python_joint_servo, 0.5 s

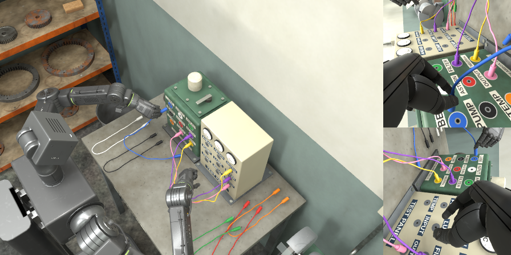R joints 27 56 -28 137 51 -64 -33, 470 -167 211, 65 -14 -74, 21 98 0, 9, tips 13 24 105, 13 54 105, 6 36 62, -9 33 56, -18 33 50. L joints 39 61 -39 118 73 -43 -65, 544 190 213, 78 -1 -63, 2 100 0, 0, tips 13 -32 104, 13 -47 106, 6 -37 54, -8 -36 48, -19 -35 44. Torso joints 791. Base. Camera 74 -689 1464, 35 47 -81, 80 -60 -1
right.servo_j([0.476, 0.973, -0.490, 2.385, 0.883, -1.113, -0.581])
right.gripper.move(0.009)
right.move_thumb(0.013, 0.024, 0.105)
right.move_index(0.013, 0.054, 0.105)
right.move_middle(0.006, 0.036, 0.062)
right.move_ring(-0.009, 0.033, 0.056)
right.move_little(-0.018, 0.033, 0.050)
left.servo_j([0.674, 1.064, -0.684, 2.061, 1.266, -0.755, -1.140])
left.gripper.move(0.000)
left.move_thumb(0.013, -0.032, 0.104)
left.move_index(0.013, -0.047, 0.106)
left.move_middle(0.006, -0.037, 0.054)
left.move_ring(-0.008, -0.036, 0.048)
left.move_little(-0.019, -0.035, 0.044)
torso.move(0.791)
base.move(0.000, 0.000, 0.000)

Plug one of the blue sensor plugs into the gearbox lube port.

right.servo_j([0.475, 0.973, -0.489, 2.385, 0.884, -1.112, -0.581])
right.gripper.move(0.008)
right.move_index(0.012, 0.054, 0.105)
right.move_middle(0.005, 0.036, 0.062)
right.move_little(-0.017, 0.033, 0.050)
left.servo_j([0.677, 1.053, -0.687, 2.052, 1.254, -0.756, -1.137])
left.move_thumb(0.014, -0.037, 0.102)
left.move_index(0.015, -0.042, 0.104)
left.move_middle(0.006, -0.037, 0.057)
left.move_ring(-0.008, -0.035, 0.050)
left.move_little(-0.018, -0.034, 0.045)
